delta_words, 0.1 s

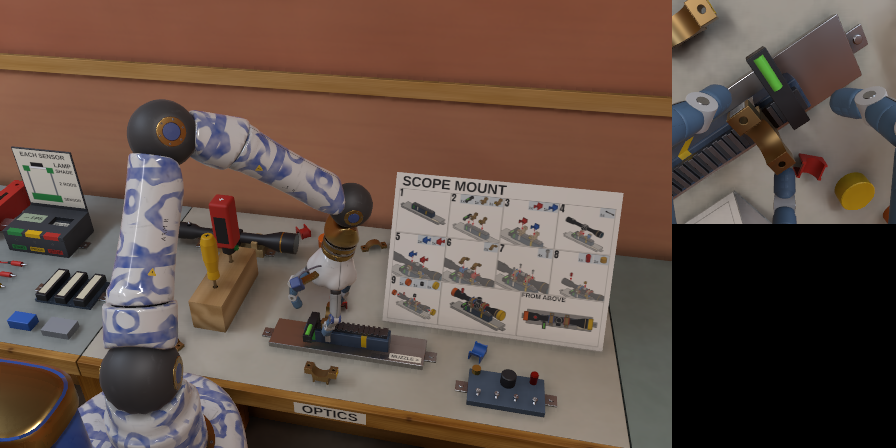R -52 832 909, -24 97 5, -26 -11 96, 77, tips 0 -48 147, 38 22 146, -41 24 147. Base. Camera 915, -2 57 82, 100 3 0

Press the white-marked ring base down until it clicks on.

R open 3t500499500i503501500m499500500 B500500500
